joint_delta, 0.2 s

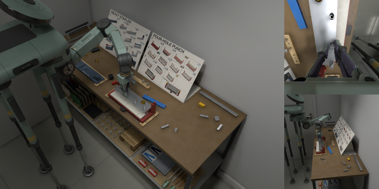R joints -5 107 80 121 69 89 -28, 428 -339 93, -2 0 -100, -100 -1 2, 17. Torso joints 616. Base. Camera -245 -1169 1201, 48 49 -73, 72 -70 0

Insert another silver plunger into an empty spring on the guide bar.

R500500500500500500500508 B500500500
